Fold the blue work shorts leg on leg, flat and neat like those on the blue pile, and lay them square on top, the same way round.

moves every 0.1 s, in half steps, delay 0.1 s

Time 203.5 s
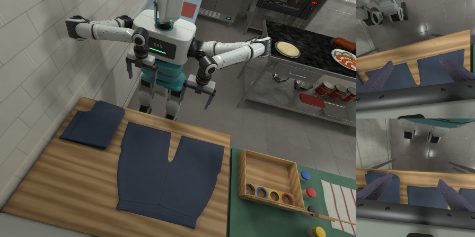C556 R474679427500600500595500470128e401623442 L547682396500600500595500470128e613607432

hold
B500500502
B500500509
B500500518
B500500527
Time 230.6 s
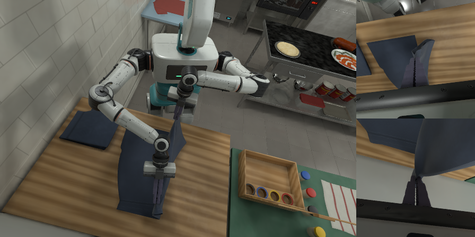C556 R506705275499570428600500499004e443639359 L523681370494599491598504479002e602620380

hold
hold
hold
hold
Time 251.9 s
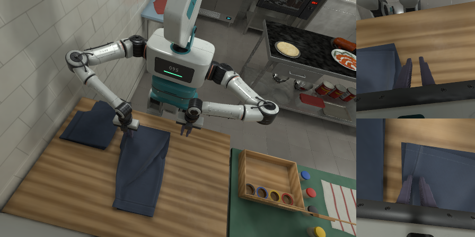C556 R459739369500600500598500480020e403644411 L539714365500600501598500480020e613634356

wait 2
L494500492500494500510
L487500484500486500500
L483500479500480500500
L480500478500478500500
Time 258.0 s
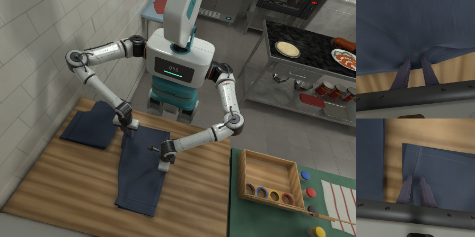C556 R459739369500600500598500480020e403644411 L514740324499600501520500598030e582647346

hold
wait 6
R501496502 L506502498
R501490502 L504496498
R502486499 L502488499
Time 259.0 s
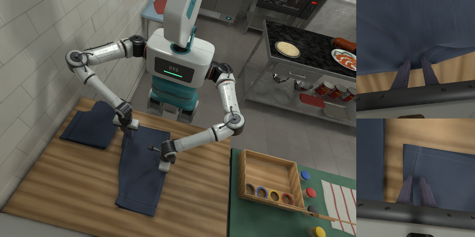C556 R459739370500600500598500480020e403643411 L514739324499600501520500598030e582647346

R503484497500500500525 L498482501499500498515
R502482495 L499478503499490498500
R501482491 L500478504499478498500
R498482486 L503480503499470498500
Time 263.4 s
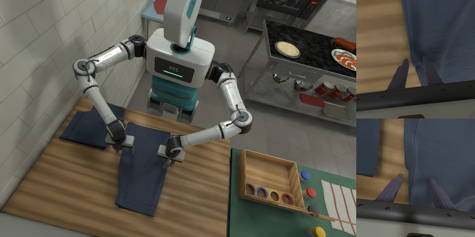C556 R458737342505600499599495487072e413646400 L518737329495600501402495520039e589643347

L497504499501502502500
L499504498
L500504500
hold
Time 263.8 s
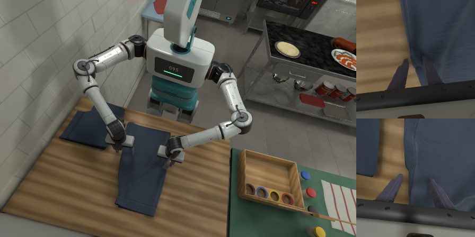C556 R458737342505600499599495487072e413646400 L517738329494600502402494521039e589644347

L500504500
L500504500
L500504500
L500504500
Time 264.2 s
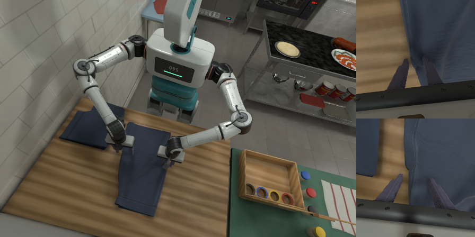C556 R458737342505600499599495487072e413646400 L517739329494600502402494521039e588644347

L498504501500500500495
hold
L496502502501500502490
L494502502
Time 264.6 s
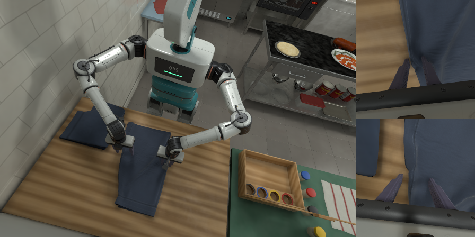C556 R458737342505600499599495487072e413646400 L517740329494600502402493521029e588645347

L494504500499500503495
L494504500
L494504502501500502494
L494504502
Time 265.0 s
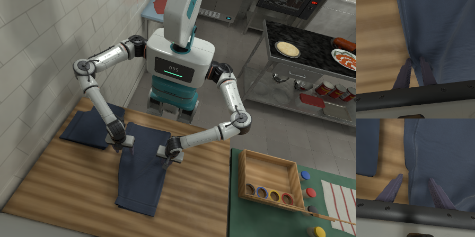C556 R458737342505600499599495487072e414646400 L516740329492600502403492521019e588645347

L494506502500500500495
L492506501
L492506501500500500494
L494506502
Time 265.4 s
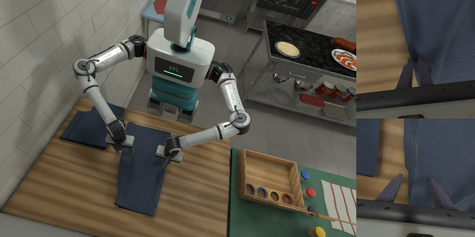C556 R458737342505600499599495487072e414646400 L514740330492600501403492521010e587645347

L494506502500500500497
L493506503
L494506500
L494506500
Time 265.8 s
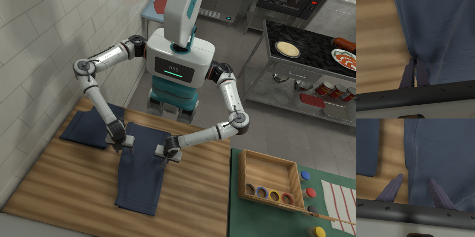C556 R458737342505600499599495487072e414646400 L513740330492600501403492521007e586645347

L494506502
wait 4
L498508501
hold
hold
R500504500
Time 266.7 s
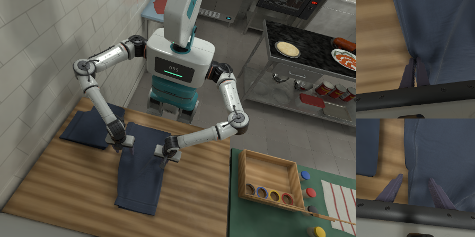C556 R459737342505600499599495487072e414646400 L513740330492600501403492521007e586645347

R502506499500502500500
R502508499
R499510498
R499510498
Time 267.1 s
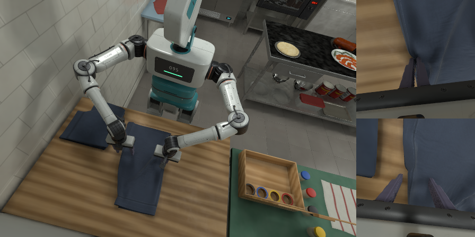C556 R459738342505600499599495486072e414647400 L513740330492600501403492521007e586645347

R500508500
R500508500
R499508498
R499508498
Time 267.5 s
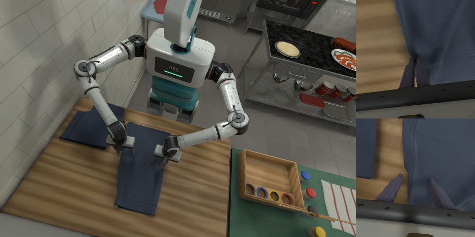C556 R459740342505600499599495486072e414648400 L513740330492600501403492521007e586645347

R499508498
R499508498
hold
R498508501501500502495
R496508500500500500500
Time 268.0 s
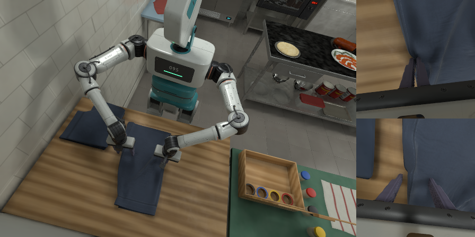C556 R459740342505600499599495486072e414648400 L513740330492600501403492521007e585645347

R494508500502500499490
R490508502
R490508502500500500495 L498506501502500499500
R488510503
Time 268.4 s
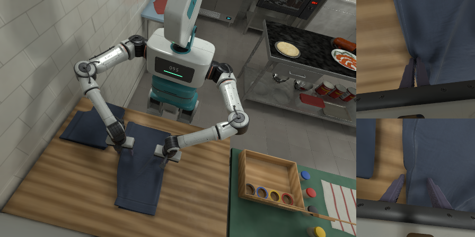C556 R458740342506600499599493486057e413649401 L513740330492600501403492521007e585645347

R488510503501500502495
R486512504
R488512503503500501495
R484512504502500499500
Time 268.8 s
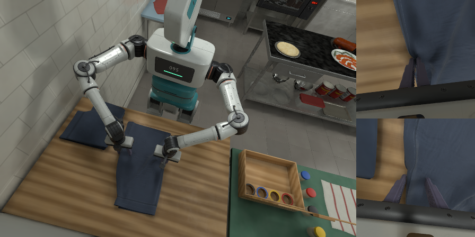C556 R457740342507600499599493487047e413649401 L512740330492600502403492521007e585645347

R488512503500500500495
R490512502
R498510501502502499495
R501510502
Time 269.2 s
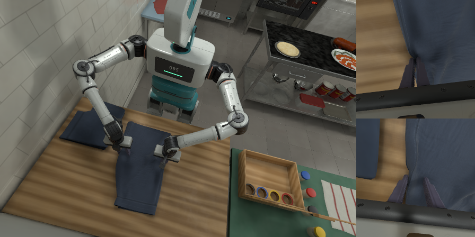C556 R457740342508600499599492486037e412649402 L512740330492600502403492521007e585645347

R503510501500500500495
R505510502
R504510500502500499494
R507508501
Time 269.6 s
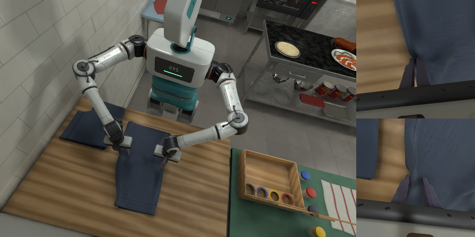C556 R458740342509600499599491486026e412649402 L512740330492600502403492521007e585645347

R503508501500500500495
R504508500
R504508500502500499495
R507508501
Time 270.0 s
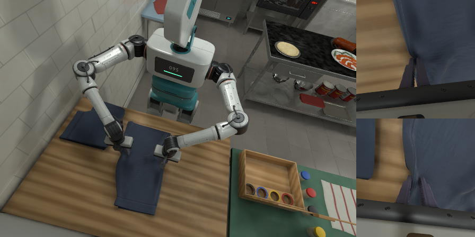C556 R459740342510599499599490486017e412649401 L512740330492600502403492521007e585645347

R504508500501500502495
R504508500
R504508500500500500495
R507506501
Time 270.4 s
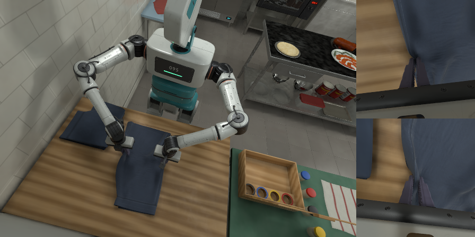C556 R460740341510600498599490486009e413649401 L512740330492600502403492521007e585645347

R507508501502500499495
R509508501503500501495
hold
R504508500
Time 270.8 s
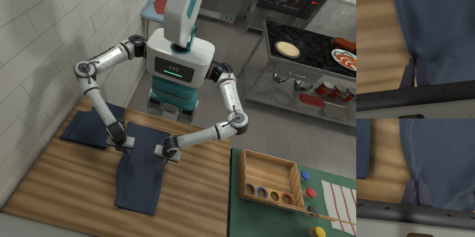C556 R461740341509600499599491486007e414649400 L512740330492600502403492521007e585645347

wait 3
R503510501
hold
hold
R501504502 L500502500
R501500502 L500498500
R503494501 L500492500
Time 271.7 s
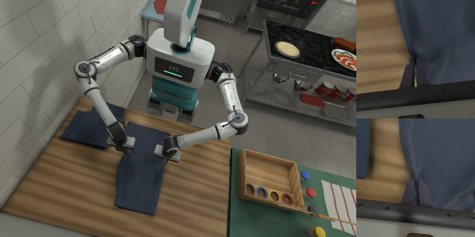C556 R461740341509600499599491486007e414649400 L512739330492600502403492521006e585645347

R503486501500500500500 L501484502
R500482500 L501480502
R500480500 L500480500500500500495
R500474500 L499476498
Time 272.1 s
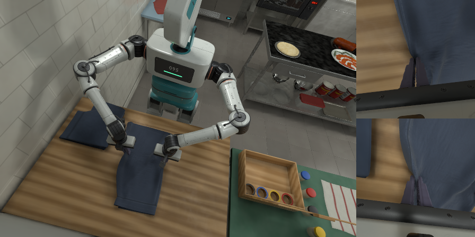C556 R462736341509600499599491486007e413647401 L512736330492600502403492521005e586643347

R500470500 L502472499
R500466500 L503468501
R501464502 L501464502
R498458501 L501456502
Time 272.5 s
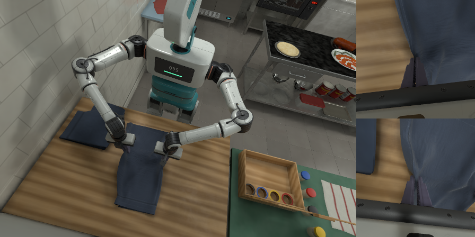C556 R462729342509600499599490486007e412644401 L513728330492600502403492521003e588640347

R498454501 L501454502
R501450502498498501500 L501452502498498501500
R502450504 L501450502
R499448503 L502446504
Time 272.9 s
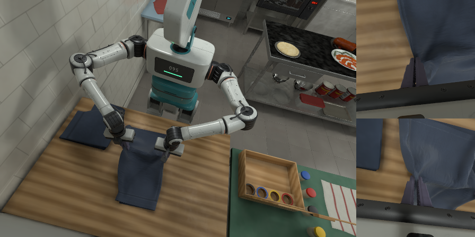C556 R462716342509600498599491487007e411639403 L513716331492600500402492520003e590634348

R499446503 L502446504
R499444503 L501446502
R501446502498500501500e499468509 L500446504498500501500
R501446502 L500446504
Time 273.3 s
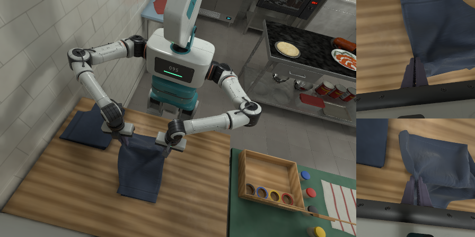C556 R462706342509600497599490487007e411633405 L513705331491600500402492520003e591629350

R502448504498498501500 L502448504e502466510
R501450502 L501452502e501470508
R500454504498500501500 L502452504497500499500
R502454504 L502454504
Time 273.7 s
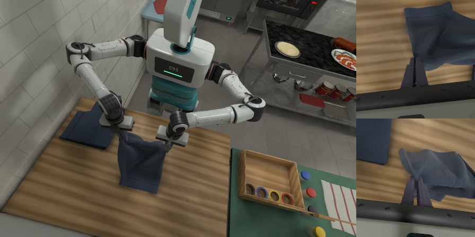C556 R462694343509599496599490488007e411628406 L513694332492600499402492520003e592623351

R500454504498500501500 L502454504498500501500
R499452503496500502500 L502454504496500502500
R502452504496500502500 L502454504496498500500
R502452506496500502500 L500454504496500500500
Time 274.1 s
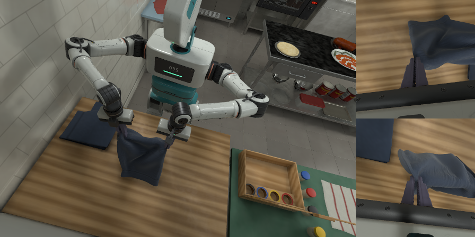C556 R462684344508599493599491488007e411623408 L513684333491600496402492520003e592618353

R500454504496500502500 L500454504494500502500
R500456504494500502500 L502456506494500502500
R500458506494500502500 L502456506496500500500
R500460506494500502500 L502460504496500500500
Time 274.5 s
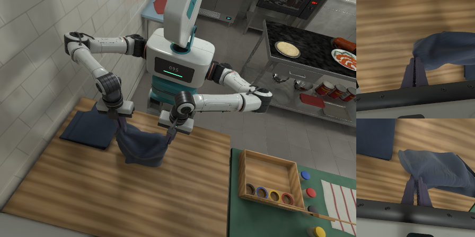C556 R462674345507599489599492488007e411619410 L514674334490599492402492520003e593614355

R500462504496500500500 L500462504494500502500
R502466504496500502500 L502466504
R502472504496500502500e502482510 L502470504496500500500
R502476504496500502500 L502476504496500500500
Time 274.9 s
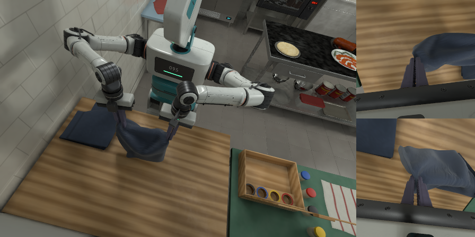C556 R462667346507599486599492489007e411616412 L514666335489599489402492521003e594611357

R500478504496500502500 L500478504
R500480504 L502482504498500501500
R500482504498500501500 L502484504496500502500
R502484504496500502500 L502484504496500502500
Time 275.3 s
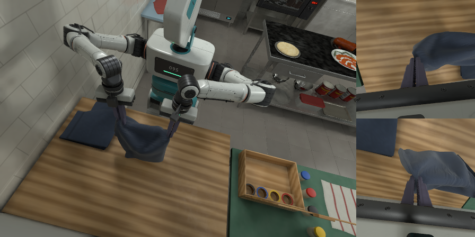C556 R462662347506598484599492489007e411614414 L514662336489598486403492521003e594609358

R502488504 L500486504
R501492502
hold
R500500500
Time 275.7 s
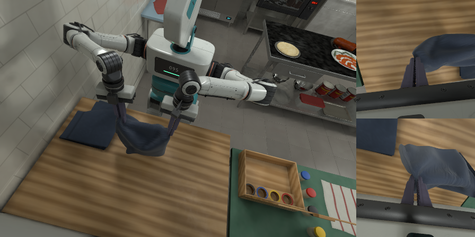C556 R463661347506598482599492489007e411613414 L514660336488598485403492521003e594608359

hold
L500500500498500501500
hold
L502498499
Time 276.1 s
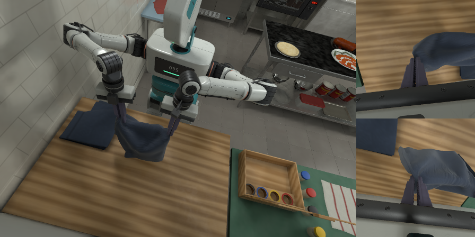C556 R463661347506598483599492489007e411613414 L514660336488598485403492521003e595608359

hold
hold
hold
hold
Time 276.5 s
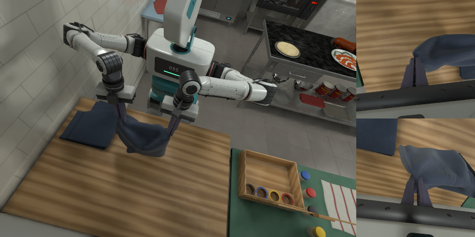C556 R463661347506598483599492489007e411613414 L514660336488598485403492521003e595608359

hold
hold
hold
hold
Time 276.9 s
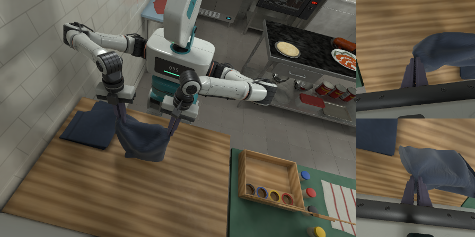C556 R463661347506598483599492489007e411613414 L514660336488598485403492521003e595608359

hold
hold
hold
hold
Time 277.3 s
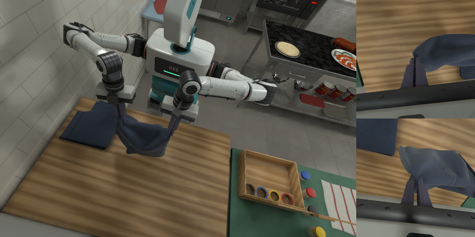C556 R463661347506598483599492489007e411613414 L514660336488598485403492521003e595608359

hold
hold
hold
hold
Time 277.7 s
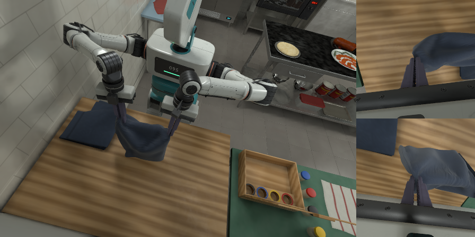C556 R463661347506598483599492489007e411613414 L514660336488598485403492521003e595608359

hold
hold
hold
hold
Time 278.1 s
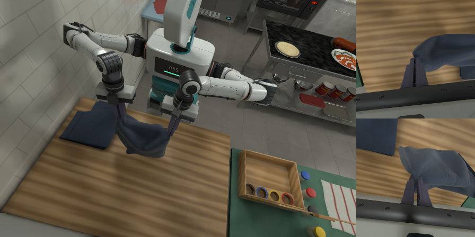C556 R463661347506598483599492489007e411613414 L514660336488598485403492521003e595608359

hold
hold
hold
hold
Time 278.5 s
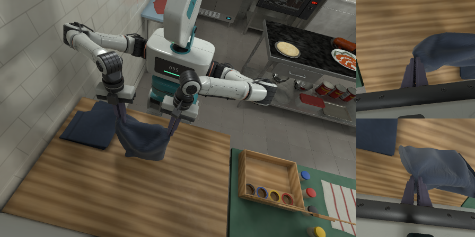C556 R463661347506598483599492489007e411613414 L514660336488598485403492521003e595608359

hold
hold
hold
hold
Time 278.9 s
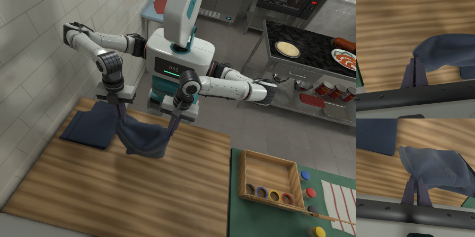C556 R463661347506598483599492489007e411613414 L514660336488598485403492521003e595608359

hold
hold
hold
hold
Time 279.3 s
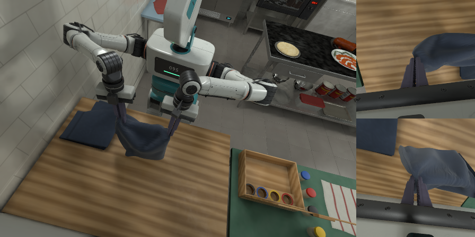C556 R463661347506598483599492489007e411613414 L514660336488598485403492521003e595608359

hold
hold
hold
hold
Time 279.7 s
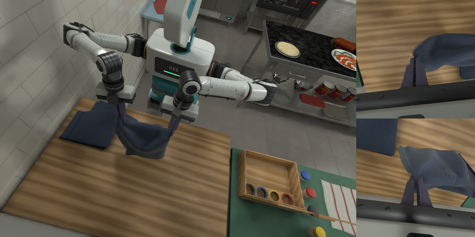C556 R463661347506598483599492489007e411613414 L514660336488598485403492521003e595608359

hold
hold
hold
hold
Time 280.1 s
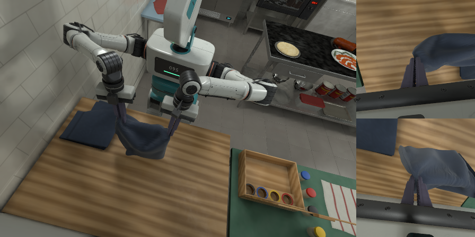C556 R463661347506598483599492489007e411613414 L514660336488598485403492521003e595608359

hold
hold
hold
hold
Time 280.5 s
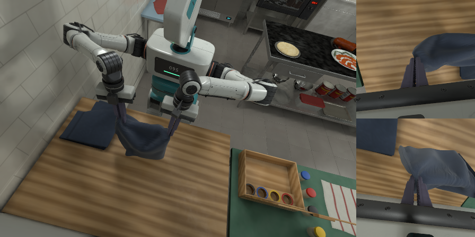C556 R463661347506598483599492489007e411613414 L514660336488598485403492521003e595608359

hold
hold
hold
hold
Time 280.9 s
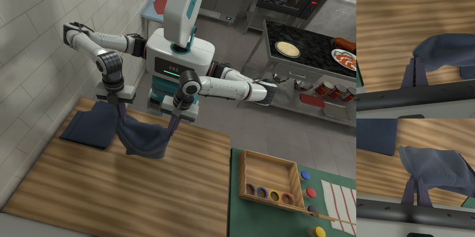C556 R463661347506598483599492489007e411613414 L514660336488598485403492521003e595608359

hold
hold
hold
hold
B500500497
